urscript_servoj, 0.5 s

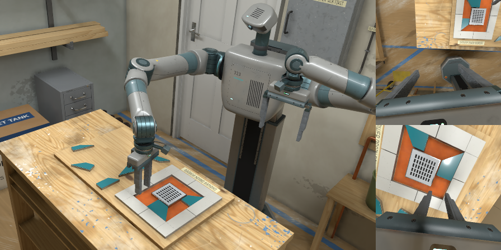R joints 97 15 -107 66 -78 79 -45, 741 -98 70, 0 0 -100, 100 5 0, 42. L joints 120 54 -86 121 -60 104 -109, 444 274 328, 0 0 -100, 0 -100 0, 128. Torso joints 694. Camera 1594 582 974, -74 -44 -50, -55 83 8
servoj([1.6910, 0.2703, -1.8719, 1.1488, -1.3582, 1.3719, -0.7803]) # right
rq_move(170) # right
servoj([2.0925, 0.9487, -1.5000, 2.1127, -1.0439, 1.8218, -1.8985]) # left
rq_move(0) # left
set_torso([0.694])

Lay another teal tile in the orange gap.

servoj([1.7095, 0.5957, -1.8850, 1.3566, -1.4071, 1.3686, -1.3151]) # right
servoj([2.0866, 0.9526, -1.5028, 2.1189, -1.0509, 1.8171, -1.8991]) # left
set_torso([0.698])
